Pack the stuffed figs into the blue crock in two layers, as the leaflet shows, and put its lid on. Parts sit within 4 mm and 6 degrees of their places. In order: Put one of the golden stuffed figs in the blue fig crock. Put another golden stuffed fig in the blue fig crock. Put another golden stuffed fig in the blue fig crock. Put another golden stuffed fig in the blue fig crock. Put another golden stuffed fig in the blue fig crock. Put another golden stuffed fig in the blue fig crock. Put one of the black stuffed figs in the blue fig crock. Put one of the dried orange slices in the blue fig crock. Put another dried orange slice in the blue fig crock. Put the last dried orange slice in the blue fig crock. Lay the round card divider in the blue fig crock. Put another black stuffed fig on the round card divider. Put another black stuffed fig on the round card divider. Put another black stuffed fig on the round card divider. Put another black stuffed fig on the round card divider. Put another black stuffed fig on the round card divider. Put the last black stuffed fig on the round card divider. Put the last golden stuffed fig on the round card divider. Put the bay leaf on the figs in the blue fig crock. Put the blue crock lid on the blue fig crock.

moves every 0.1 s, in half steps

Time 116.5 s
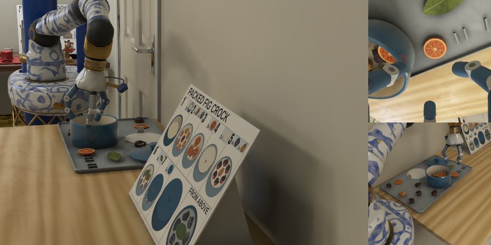C515 R434615666480597509430492430067t500458647i536521646m464521646e425543739

R495528484498558513500
R499540492498528506500
R500530497499510502500
hold
hold
hold
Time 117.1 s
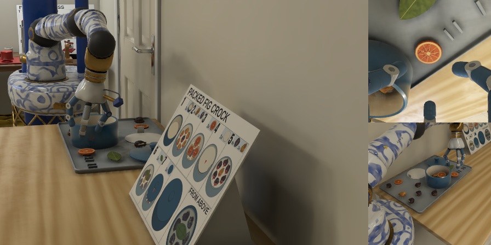C515 R433621664477597512417487445067t500458647i536521646m464521646e421555733

R492518507500506500500
R484536511500510500500
R484546511498510499500
R488548509498506499500
R494544505500504500500
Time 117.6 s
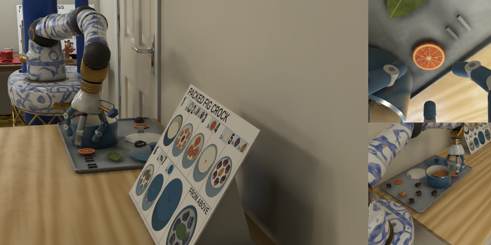C515 R430630666478597513414487451067t500458647i536521646m464521646e424554735

R499536502
R500522500
hold
hold
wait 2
Rt500503500i498499500m502499500
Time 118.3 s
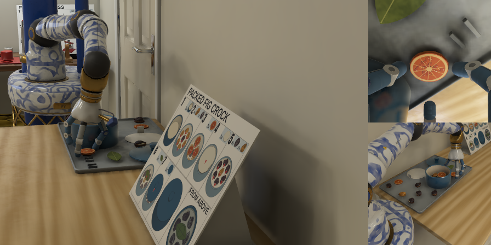C515 R430636666478597514414487451067t500458647i536521646m464521646e424557735

Rt500505500i496498500m504497500
Rt500505500
Rt500504500i496498500m504497500
hold
Rt500505499i494496499m506497499
hold
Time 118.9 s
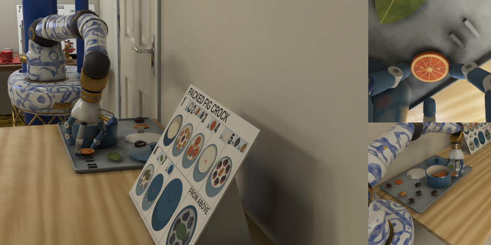C515 R430636666478597514414487451055t500464647i531519646m470517646e424556735

Rt500506499i494496499m505497499
hold
Rt500504499i497496499m501500500
Rt500502499i499496499m498501500
R500496500i500496500m497502501
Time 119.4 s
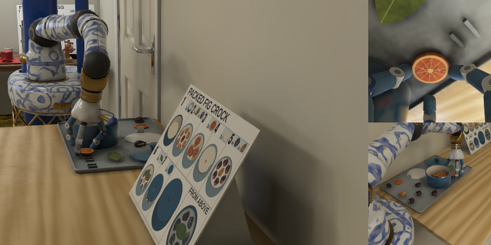C515 R430636666478597514414487451050t500466646i529519646m474515645e424556735

R500476500t500501500i500497500
R499450502
R499422502m499501500
R500406503500506500500i499499500e498462513
R506422519496528499500e509452524
